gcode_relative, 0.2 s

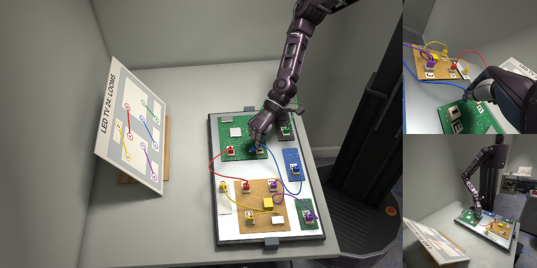R 366 -345 109, 34 4 -94, 91 -26 31, 0, tips 12 35 106, 14 45 106, 5 38 53, -8 36 47, -18 35 42. Base. Camera 1019 -71 1040, -50 -38 -78, -55 83 -6

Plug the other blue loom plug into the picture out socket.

G91 G1 X-1.7 Y0.2 Z0.4 A5.7 B1.8 C-2.0 S0.0
